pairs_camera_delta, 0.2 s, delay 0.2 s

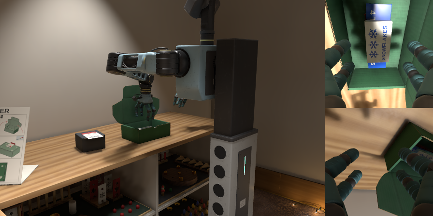R 102 -24 1766, -34 93 15, -32 4 -95, 53, tips 18 -35 131, 19 35 131, -19 34 131, -19 -35 131. L -100 47 1637, -4 97 23, -70 -20 69, 77, tips 18 47 131, 19 -46 131, -19 -46 131, -19 46 131. Base. Camera 1230, 0 -98 -18

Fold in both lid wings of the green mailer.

R: position x=-51 y=-24 z=+33 rotation rx=+3.6 ry=-22.6 rz=+12.5 grip=+1 thumb thumb_x=+0 thumb_y=+0 thumb_z=+0 index index_x=+0 index_y=+0 index_z=+0 middle middle_x=+0 middle_y=+0 middle_z=+0 | L: position x=-53 y=-73 z=-78 rotation rx=+3.8 ry=-3.8 rz=-5.1 grip=+1 thumb thumb_x=+0 thumb_y=+0 thumb_z=+0 index index_x=+0 index_y=-1 index_z=+0 middle middle_x=+0 middle_y=-1 middle_z=+0 ring ring_x=+0 ring_y=+1 ring_z=+0 | base forward=+0 left=+0 turn_left=+0.0
